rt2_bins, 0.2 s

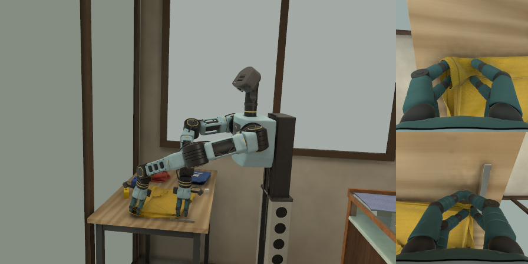R 376 104 828, 6 -1 -100, 15 99 0, 0, tips 19 -2 131, 19 7 133, -19 20 132, -19 6 127. L 601 73 831, 23 -24 -94, -15 -97 21, 30, tips 19 24 131, 19 -23 131, -19 -24 131, -19 23 131. Base. Camera 392 1498 1450, -5 -99 -16, -100 5 4

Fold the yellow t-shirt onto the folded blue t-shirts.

0 128 128 128 128 128 128 255 128 128 128 128 128 128 128 128 128 128 128 128 129 128 131 130 129 128 185 128 128 128 128 128 128 128 128 128 128 128 128 128 128 128
